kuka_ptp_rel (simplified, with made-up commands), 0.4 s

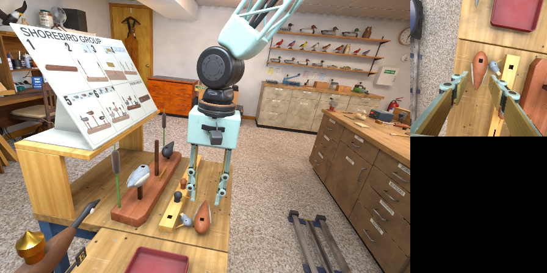R joints 18 50 95 0 34 -111, 825 -254 894, 1 0 -100, 100 5 1, 52. Torso joints 186. Camera 780 215 1254, 12 -92 -37, -98 -17 9

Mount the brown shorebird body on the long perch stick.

PTP_REL {A1 -0.03, A2 0.81, A3 -0.23, A4 -0.01, A5 -0.54, A6 0.04}
